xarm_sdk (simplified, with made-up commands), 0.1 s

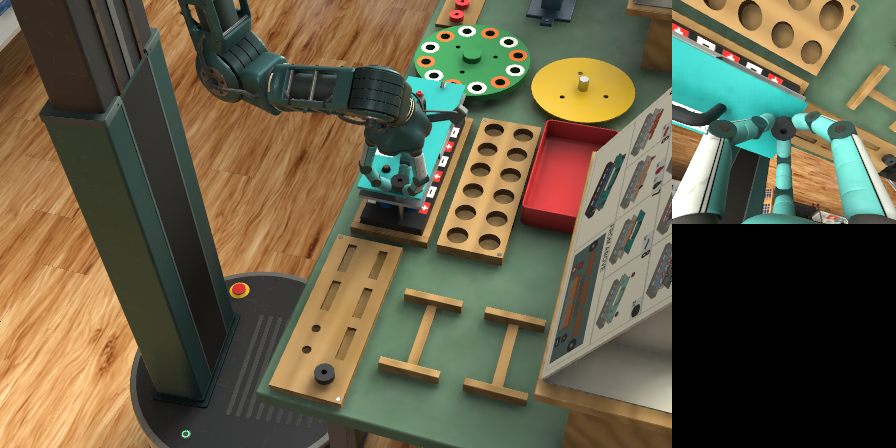R 363 -42 118, 0 1 -100, -17 -99 -1, 23, tips 0 -20 152, 17 10 152, -17 10 152. Base. Camera 563 -1014 1114, -21 64 -74, 97 22 -8
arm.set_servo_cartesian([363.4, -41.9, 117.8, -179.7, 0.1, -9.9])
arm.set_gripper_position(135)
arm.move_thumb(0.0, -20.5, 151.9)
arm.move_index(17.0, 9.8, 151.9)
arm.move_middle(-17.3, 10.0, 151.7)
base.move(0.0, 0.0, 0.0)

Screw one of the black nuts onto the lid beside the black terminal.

arm.set_servo_cartesian([363.3, -41.6, 118.8, -179.7, 0.2, -28.0])
arm.set_gripper_position(51)
arm.move_thumb(0.0, -10.6, 147.3)
arm.move_index(3.7, 2.2, 144.6)
arm.move_middle(-4.3, 2.0, 144.9)
